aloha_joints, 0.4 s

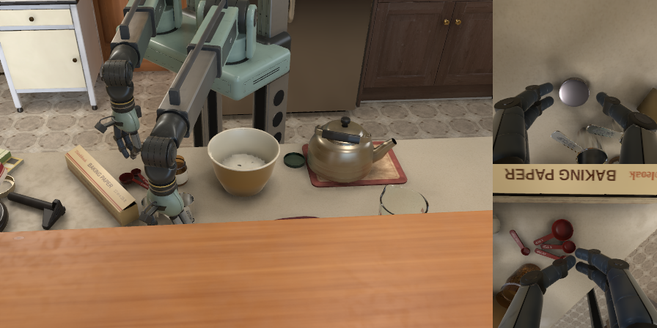R joints -41 91 205 0 -92 136, 519 241 69, -1 0 -100, -9 -100 0, 0, tips 0 -7 144, 12 8 145, -12 8 145. L joints 31 88 265 0 -88 70, 640 520 32, 1 0 -100, 19 -98 0, 64, tips 0 41 145, 12 -40 147, -12 -40 147. Torso joints 693. Camera 1155 1197 895, -60 -51 -61, -65 76 1
[0.535, 1.533, 0.265, 0.001, -1.528, 1.225, 0.51, 0.000, 0.041, 0.145, 0.012, -0.040, 0.147, -0.012, -0.040, 0.147, -0.715, 1.589, 0.205, 0.007, -1.599, 2.374, 0.00, 0.000, -0.007, 0.144, 0.012, 0.008, 0.145, -0.012, 0.008, 0.145, 0.693]

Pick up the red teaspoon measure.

[0.535, 1.610, 0.265, 0.001, -1.605, 1.225, 0.51, 0.000, 0.041, 0.145, 0.012, -0.040, 0.147, -0.012, -0.040, 0.147, -0.721, 1.580, 0.205, -0.008, -1.589, 2.405, 0.04, 0.000, -0.012, 0.146, 0.012, 0.010, 0.147, -0.012, 0.010, 0.147, 0.693]
